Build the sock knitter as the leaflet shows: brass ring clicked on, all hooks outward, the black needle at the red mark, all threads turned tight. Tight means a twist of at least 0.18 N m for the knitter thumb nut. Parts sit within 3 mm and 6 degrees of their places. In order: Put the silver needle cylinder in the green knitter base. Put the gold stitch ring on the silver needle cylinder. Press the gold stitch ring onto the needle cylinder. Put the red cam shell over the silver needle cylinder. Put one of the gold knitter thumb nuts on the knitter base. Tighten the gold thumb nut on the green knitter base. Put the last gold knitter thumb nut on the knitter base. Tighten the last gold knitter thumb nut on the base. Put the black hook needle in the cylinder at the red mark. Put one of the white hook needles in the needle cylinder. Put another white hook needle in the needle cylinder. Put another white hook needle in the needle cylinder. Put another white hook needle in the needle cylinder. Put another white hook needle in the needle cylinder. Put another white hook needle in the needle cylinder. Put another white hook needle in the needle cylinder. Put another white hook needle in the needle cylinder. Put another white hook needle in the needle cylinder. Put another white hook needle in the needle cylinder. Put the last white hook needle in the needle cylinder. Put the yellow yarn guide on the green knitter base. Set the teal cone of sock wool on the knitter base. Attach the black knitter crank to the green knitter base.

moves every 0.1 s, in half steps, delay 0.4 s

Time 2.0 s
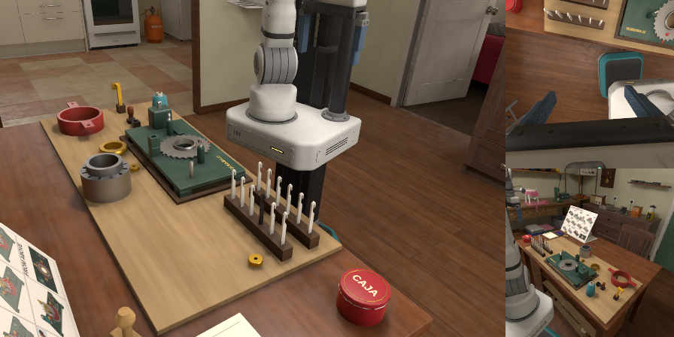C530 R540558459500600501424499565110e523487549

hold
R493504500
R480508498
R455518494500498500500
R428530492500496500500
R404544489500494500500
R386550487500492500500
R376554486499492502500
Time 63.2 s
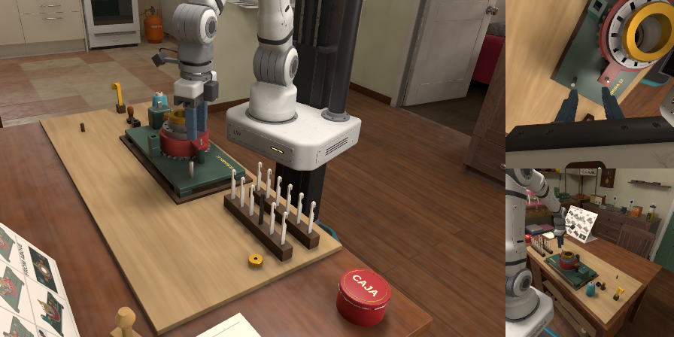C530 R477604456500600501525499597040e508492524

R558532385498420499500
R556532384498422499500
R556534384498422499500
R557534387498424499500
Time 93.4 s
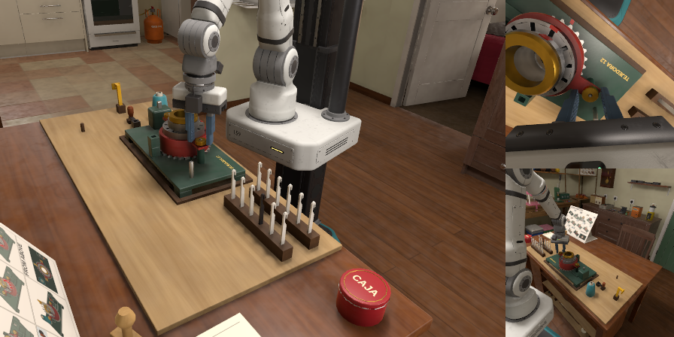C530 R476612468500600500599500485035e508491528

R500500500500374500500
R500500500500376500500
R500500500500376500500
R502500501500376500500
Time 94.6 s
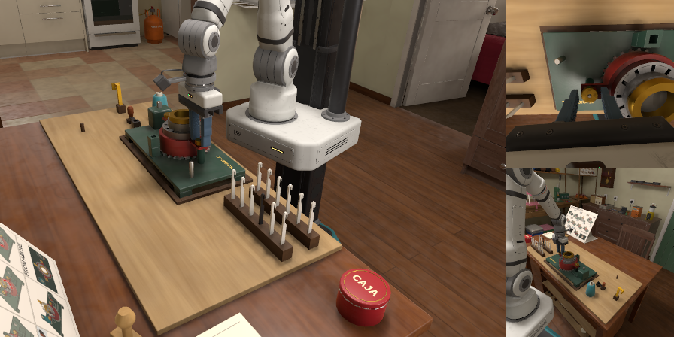C530 R476612468500600501422500563035e508491528

hold
hold
hold
hold
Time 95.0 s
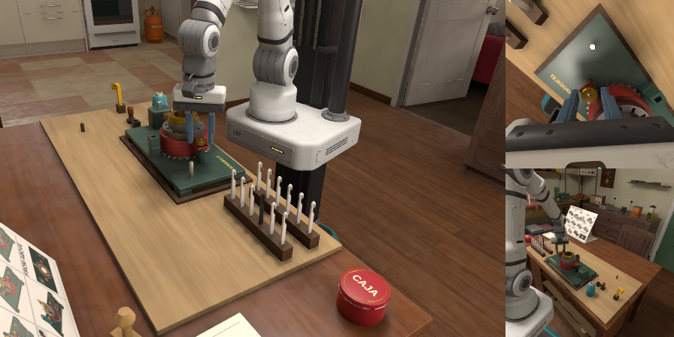C530 R476612468500600501400500492035e508491528

R499500502500526500500
R499500502500572500500
R499500502502608501500
R499500502500622500500
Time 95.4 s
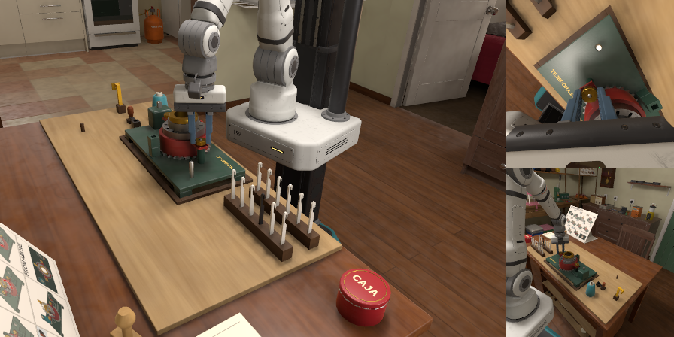C530 R476612468501600501400501490024e508491528

R499500502500624500500
R500500500500624500500
R500500500500624500500
R500500500500624500500
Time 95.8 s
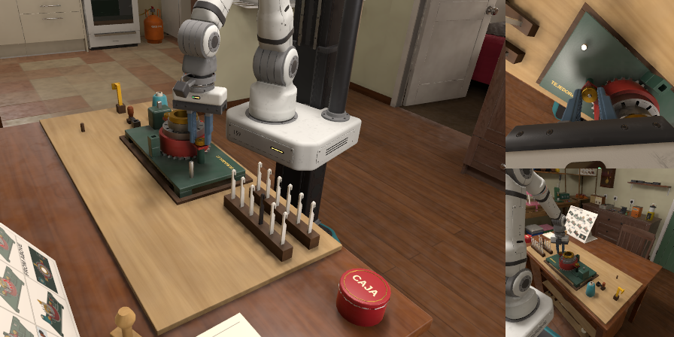C530 R476612468500600501409500542024e508491528

R500500500500624500500
R500500500500624500500
R500500500500624500500
R500500500500624500500
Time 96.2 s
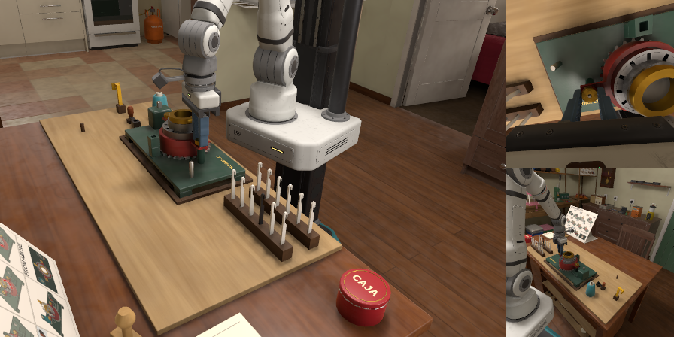C530 R476612468500600500474500596024e508491528

R500500500500600500500
R500500500500556500500
hold
hold
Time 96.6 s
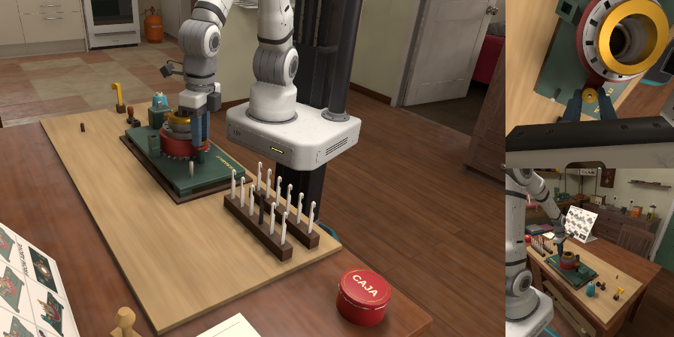C530 R476612468500600500556500583024e508491528

hold
hold
R500500500500502500513
hold
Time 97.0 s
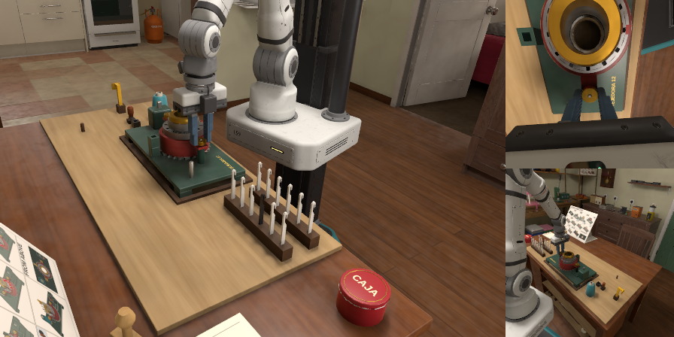C530 R476612468500600501580500560024e508491528

hold
hold
R500496500
R500486500
R501476498
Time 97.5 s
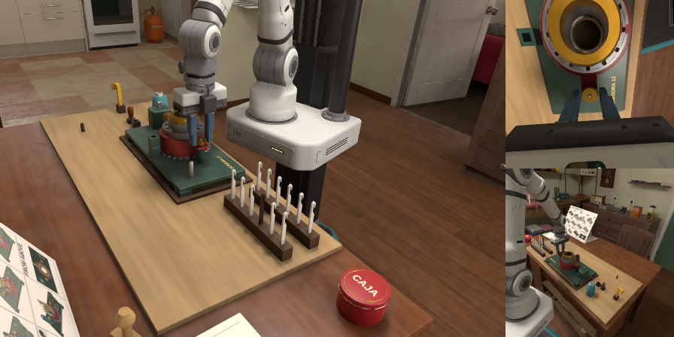C530 R476612468500600501581500559034e508491528

R506472490500492500500
R516474474500480500500
R531480449500460500500
R548486424500440500497
